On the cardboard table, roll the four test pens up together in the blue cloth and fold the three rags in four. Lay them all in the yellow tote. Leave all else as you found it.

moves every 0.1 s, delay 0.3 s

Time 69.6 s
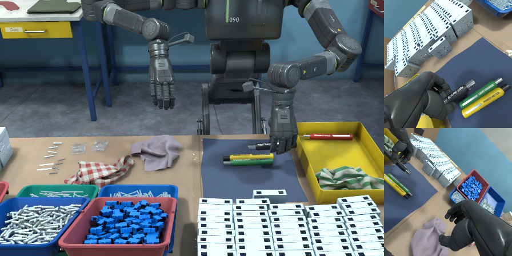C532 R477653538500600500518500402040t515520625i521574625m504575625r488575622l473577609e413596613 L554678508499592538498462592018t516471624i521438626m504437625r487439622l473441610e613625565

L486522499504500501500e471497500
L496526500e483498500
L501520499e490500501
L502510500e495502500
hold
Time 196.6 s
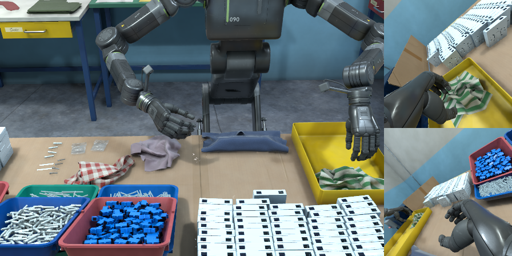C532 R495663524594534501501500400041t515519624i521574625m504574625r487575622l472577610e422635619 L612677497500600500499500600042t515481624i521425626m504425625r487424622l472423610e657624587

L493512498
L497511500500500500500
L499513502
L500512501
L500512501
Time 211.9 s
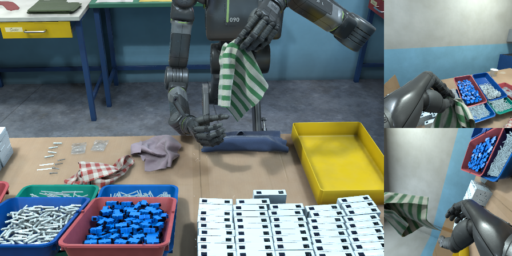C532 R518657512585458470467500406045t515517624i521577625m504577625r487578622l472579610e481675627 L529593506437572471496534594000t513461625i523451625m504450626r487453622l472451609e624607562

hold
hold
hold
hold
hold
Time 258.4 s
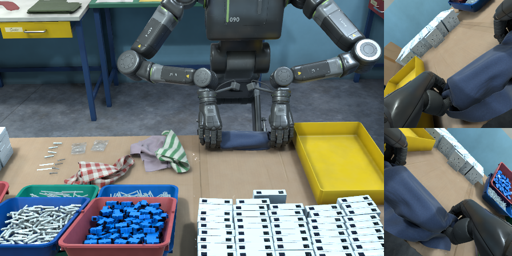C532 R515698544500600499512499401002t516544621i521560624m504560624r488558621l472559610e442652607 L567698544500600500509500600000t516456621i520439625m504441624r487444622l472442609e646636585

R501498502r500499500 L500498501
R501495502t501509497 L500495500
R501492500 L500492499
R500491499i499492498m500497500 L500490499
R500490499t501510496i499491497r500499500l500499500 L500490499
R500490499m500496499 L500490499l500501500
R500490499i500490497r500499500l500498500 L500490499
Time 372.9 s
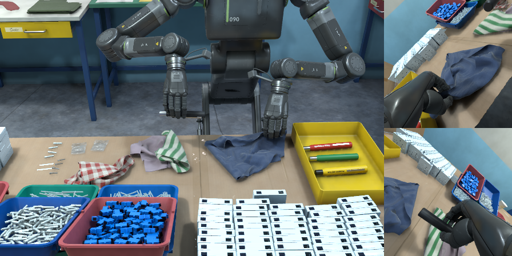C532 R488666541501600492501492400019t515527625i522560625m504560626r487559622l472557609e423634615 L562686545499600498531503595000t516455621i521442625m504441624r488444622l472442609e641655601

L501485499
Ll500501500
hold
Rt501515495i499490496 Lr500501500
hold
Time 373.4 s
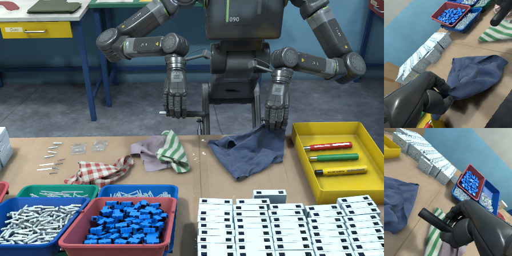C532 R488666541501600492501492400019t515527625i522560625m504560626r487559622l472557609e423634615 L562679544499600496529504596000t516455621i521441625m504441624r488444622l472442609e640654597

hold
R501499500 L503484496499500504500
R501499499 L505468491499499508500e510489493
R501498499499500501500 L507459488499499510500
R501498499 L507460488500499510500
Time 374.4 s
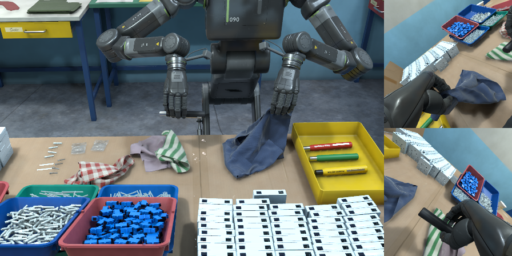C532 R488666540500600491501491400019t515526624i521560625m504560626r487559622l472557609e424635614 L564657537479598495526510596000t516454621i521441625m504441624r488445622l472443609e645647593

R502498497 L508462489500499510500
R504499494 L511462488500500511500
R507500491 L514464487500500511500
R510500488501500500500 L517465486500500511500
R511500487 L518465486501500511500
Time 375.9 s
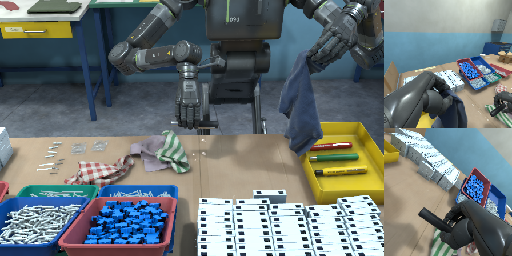C532 R501668524500600495501495400019t515526624i521560625m504560626r487559622l472557609e439643597 L582603517431573498516518597000t516454621i521441625m504441624r488445622l472443609e650631584

R533513483 L504494499500500501500
R533513483 L504493500
R533513482500500500500e532502483 L504493500500500502500
R532513482501500500500e532500483 L504492500
R533513483501500500500e533500484 L503493499
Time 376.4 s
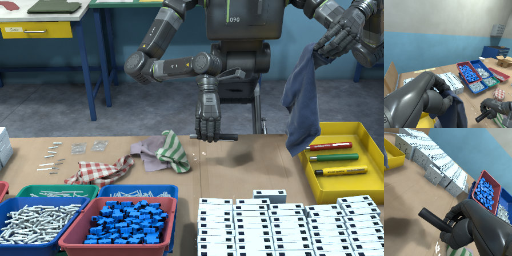C532 R516675516500600497501497400019t515526624i521560625m504560626r487559622l472557609e456649587 L584600516430572499516517597000t516454621i521441625m504441624r488445622l472443609e650629583

R533514483 L503494499500500501500
R531513483500500500500 L503494499
R529513485501500500500 L503494500500501501500
R520513490 L501495501
R509512495 L500497501
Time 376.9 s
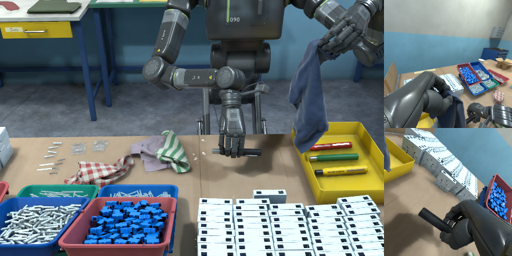C532 R535683505499600499502499400019t515526624i521560625m504560626r487559622l472557609e473648579 L586597515428570499515518597000t516454621i521441625m504441624r488445622l472443609e650628583

R502513499
R499513501 L498498501
R499513501
R499512501
R500512501
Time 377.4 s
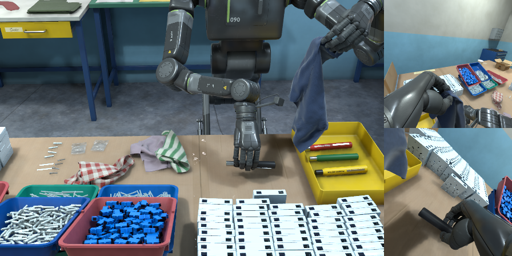C532 R540690501499600500502500400019t515526624i521560625m504560626r487559622l472557609e480649579 L587596514428570499516518597000t516454621i521441625m504441624r488445622l472443609e650627582

R499512501
R499508501
hold
hold
hold
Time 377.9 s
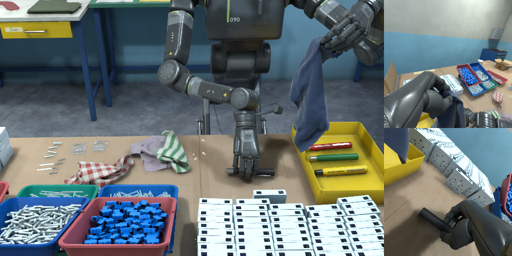C532 R540697501499600500502500400019t515526624i521560625m504560626r487559622l472557609e481651580 L587596514428570499516518597000t516454621i521441625m504441624r488445622l472443609e650627582

hold
hold
L497498502
hold
hold
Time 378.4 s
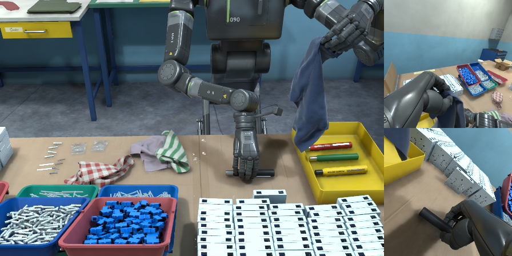C532 R540697501499600499502499400019t515526624i521560625m504560626r487559622l472557609e481651580 L587596514428570499516518597000t516454621i521441625m504441624r488445622l472443609e650627582

hold
Rt501512497i499492497r501497499
Rt500505499i500497499m500499500r500499500
Rt500499500i500501500m500501500r500501500
Rt500499500l500501500
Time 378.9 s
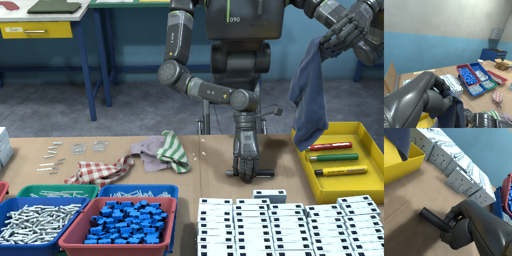C532 R540697501499600499502499400019t515526624i521560625m504560626r488559622l472557609e481651580 L586596515428570499516518597000t516454621i521441625m504441624r488445622l472443609e650627582

Rt500499500i500502500m500502500r500502500l500503500
Rt500498500i500502500m500503500r500503500l500504500
Rt500496500i500505500m500505500r500505500l500506500
Rt500495500i500510500m500510500r500510500l500508500
Rt500498500i500508500m500508499l499513500
Rt500501500l500510500
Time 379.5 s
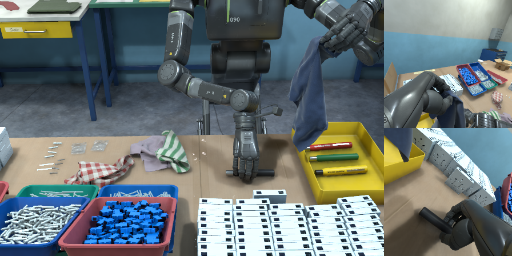C532 R540697502499600500502500400024t515524624i521563625m504563626r487562622l472560609e481651580 L586596515428570499516518597000t516454621i521441625m504441624r488445622l472443609e650627582

hold
Rl501502500
hold
hold
hold
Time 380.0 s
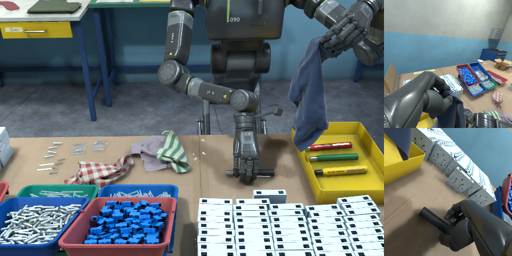C532 R540697502499600500502500400035t515522624i521571625m503572625r487571622l472574609e481651580 L586596515428570499516518597000t516454621i521441625m504441624r488445622l472443609e650627582

Rr500500499
R498498501
R498498500
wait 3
R499487502t500497500i500503500m501503500r500503500l500503500 L499498501
R498475502500500499500 L499497501
R497468502e494490493 L498496501
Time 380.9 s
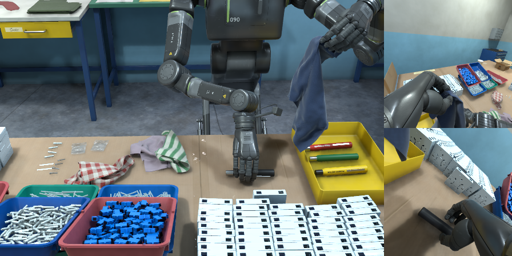C532 R540697501499600500502500400035t515522624i521571625m503572625r487571621l472574609e481651580 L586596515428570499516518597000t516454621i521441625m504441624r488445622l472443609e650627582

R496470502501501498500t500497500i500502500m500502500r500503500l500503500e493490493 L497496501
R489473503500502494500t500497500i500503500m500502500r500503500 L494496500
R481477504500502488500 L491496498
R474481506500502484500 L488495498
R470481506499503482500 L486495498
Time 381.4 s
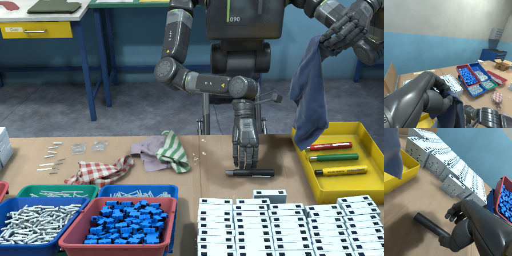C532 R537682502505600499500499400044t515518624i521576625m504576625r487577621l472579609e476648578 L585595514428570499516518597000t516454621i521441625m504441624r488445622l472443609e649626581

R469483507499503481500 L486495498
R470483506499503481500 L487496498
R470484506500503481500 L487496498
R471484506500504480500 L487495497
R471484506499503480500 L487495497
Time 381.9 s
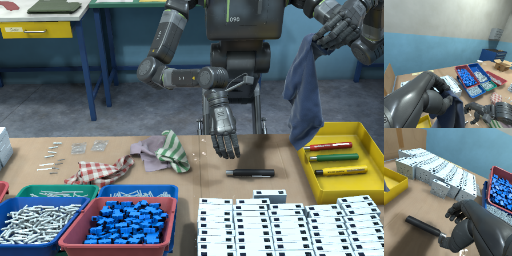C532 R524673505537593496494498400045t515517624i521577625m504577625r487577621l472579609e459651588 L579593513428570499516518597000t516454621i521441625m504441624r488445622l472443609e646625578

R471484506499503481500 L487496498
R471485506499503481500 L487496498
R473486507499503481500e477498525 L486496498
R477489506498503481500e481499525 L483496498
R481492505497503481500 L480496498
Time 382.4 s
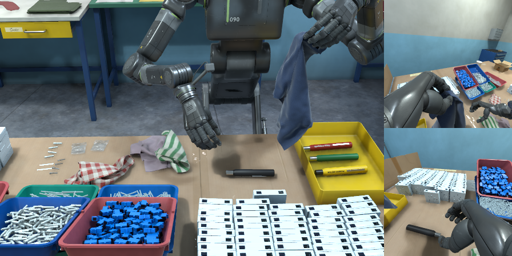C532 R512666508563577492489499401045t515517624i521577625m504577625r487577621l472579609e446652602 L573591511428570499516518597000t516454621i521441625m504441624r488445622l472443609e642623575

R483495505497503481500 L479497497500499500500
R484495505496503481500 L478497498
R485495505496504482500 L479497498
R486495504496504482500 L478497498
R486495504497503481500 L479497498
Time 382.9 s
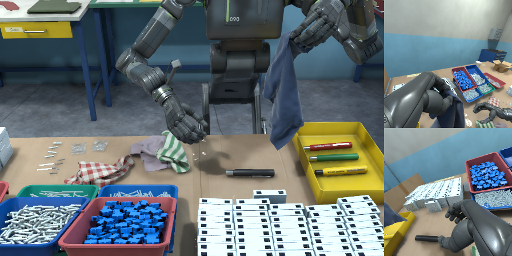C532 R501661510586548484483498402045t515517624i521577625m504577625r487577621l472579609e439653614 L561590509428570499516517597000t516454621i521441625m504441624r488445622l472443609e636621571

R486495504497503481500 L478497498
R486495505496503481500 L478497498
R487495505496503481500 L479497498
R487495505496503481500 L479497498
R488495505496503481500 L479497498
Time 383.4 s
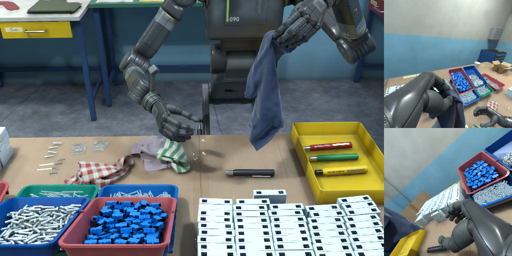C532 R495658512595520477477498403045t515517624i521577625m504577625r487577621l472579609e443659623 L551589508428570499516517597000t516454621i521441625m504441624r488445622l472443609e628619567

R488495505496503481500 L479497499
R489495504496503482500 L480497499
R493496503498502489500 L488498500
hold
L501498501
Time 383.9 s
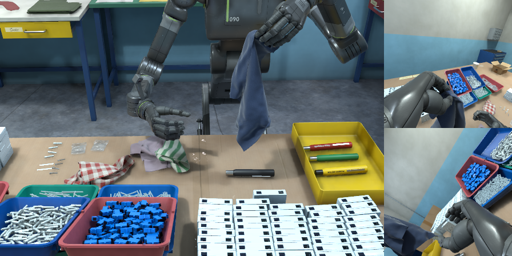C532 R488655513595486471471500404045t515517624i521577625m504577625r487577621l472579609e457668628 L539588506428570499516517597000t516454621i521441625m504441624r488445622l472443609e620617564

hold
hold
hold
hold
R502498501 L503499502
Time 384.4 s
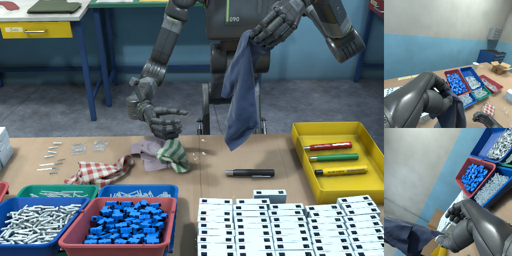C532 R487654514594483471470501405045t515517624i521577625m504577625r487577621l472579609e459669628 L538588506428570499515518597000t516454621i521441625m504441624r488445622l472443609e619617563

L504499502
hold
hold
hold
hold
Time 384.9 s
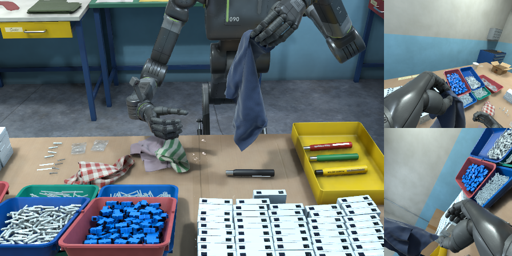C532 R487654514594483471470501405045t515517624i521577625m504577625r487577621l472579609e459669628 L539588506428570499515518597000t516454621i521441625m504441624r488445622l472443609e620617564

hold
hold
hold
hold
hold
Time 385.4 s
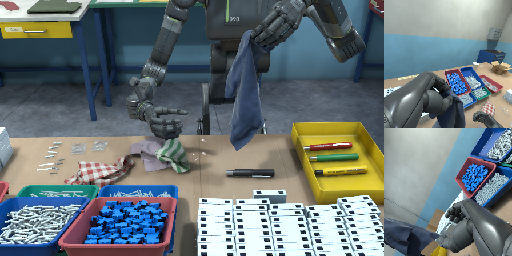C532 R487654514594483471470501405045t515517624i521577625m504577625r487577621l472579609e459669628 L539588506428570499515518597000t516454621i521441625m504441624r488445622l472443609e620617564

hold
hold
hold
hold
hold
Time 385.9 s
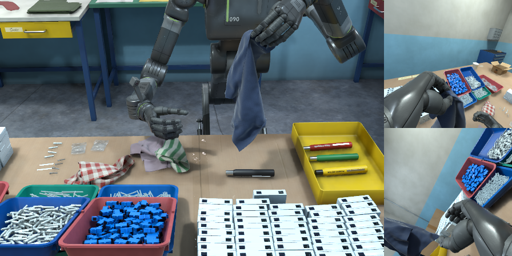C532 R487654514594483471470501405045t515517624i521577625m504577625r487577621l472579609e459669628 L539588506428570499515518597000t516454621i521441625m504441624r488445622l472443609e620617564

hold
hold
hold
hold
hold
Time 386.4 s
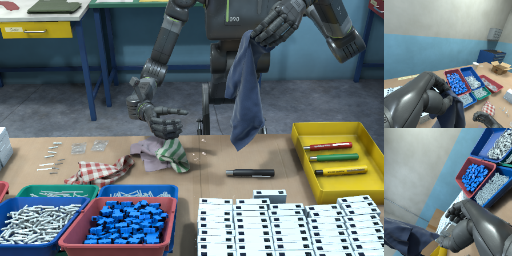C532 R487654514594483471470501405045t515517624i521577625m504577625r487577621l472579609e459669628 L539588506428570499515518597000t516454621i521441625m504441624r488445622l472443609e620617564

hold
hold
hold
hold
hold
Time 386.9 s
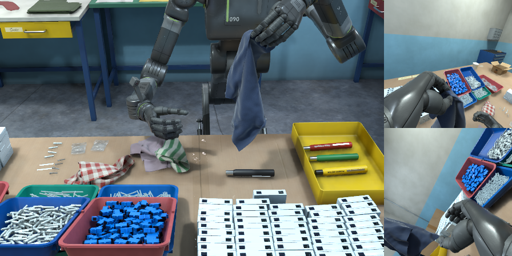C532 R487654514594483471470501405045t515517624i521577625m504577625r487577621l472579609e459669628 L539588506428570499515518597000t516454621i521441625m504441624r488445622l472443609e620617564

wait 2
R512504497499502497500t500498500i500501500m500502500r500502500l500502500
R523510492498504495500
R529513489497504494500
R528512489497504495500
R528513489498504495500
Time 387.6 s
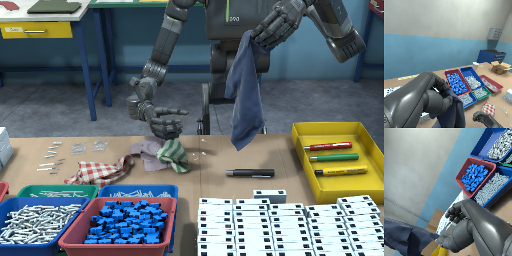C532 R490655512593480469469501405047t515516624i521577625m504578625r487578621l472580609e464671627 L538588506428570499515518597000t516454621i521441625m504441624r488445622l472443609e620617564

R528512490498504495500
R528512489498504494500
R527512489498504494500
R526511489498504495500e532499488
R525510491498504496500e523498489
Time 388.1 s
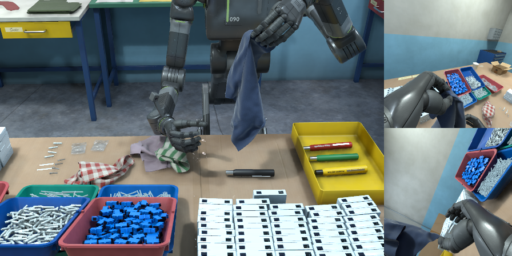C532 R504662506588470464462500408048t515515624i521578625m504578625r487579621l472581609e484674622 L539588506428570499515518597000t516454621i521441625m504441624r488445622l472443609e620617564

R521505492e512498491
R517501494e503498493
R514499494500500500500e498498493
R514499494e497498493
R514498494e498498493
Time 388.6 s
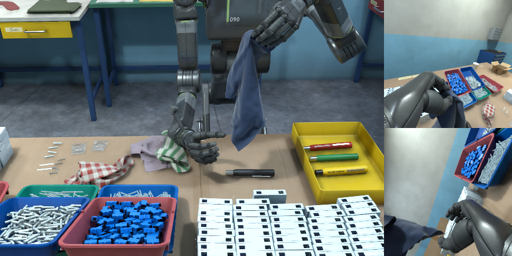C532 R516666500584462460457500410048t515515624i521578625m504578625r487579621l472581609e494673616 L539588506428570499515518597000t516454621i521441625m504441624r488445622l472443609e620617564

R514497495e499498493
R509498497e499499496
hold
hold
hold
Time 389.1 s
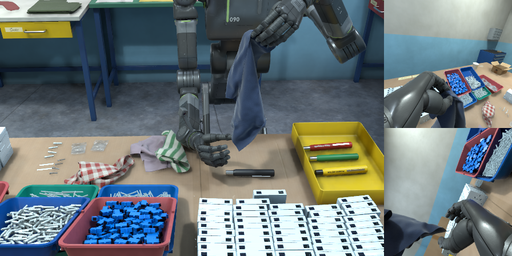C532 R523666497584462460457500410048t515515624i521578625m504578625r487579621l472581609e493672613 L539588506428570499515518597000t516454621i521441625m504441624r488445622l472443609e620617564

hold
hold
R499500501
hold
R499499501
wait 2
